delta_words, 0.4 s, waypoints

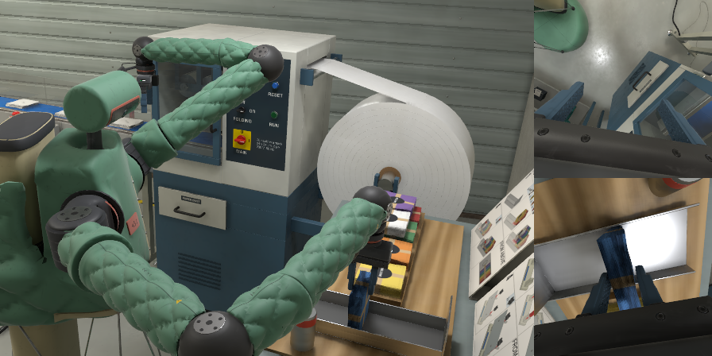R 249 715 1093, 0 100 1, -93 0 36, 37. L -426 553 2010, 0 100 0, -3 0 100, 110. Base. Camera 837, 2 38 92, 100 -4 0

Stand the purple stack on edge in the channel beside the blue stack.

R left 3 up 28 away 1 L right 0 tipaway 0 B500500500
